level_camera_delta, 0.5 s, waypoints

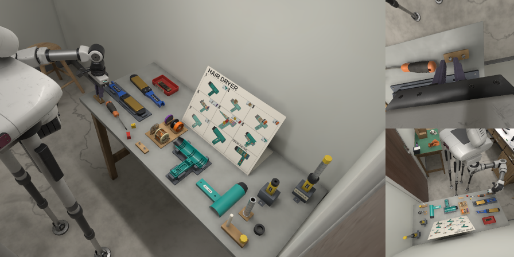R -402 966 1055, -10 99 -9, -69 0 72, 18. Base. Camera 1021, 5 75 66, 100 -7 0

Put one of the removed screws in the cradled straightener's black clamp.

R500514501500499500500 B500500500
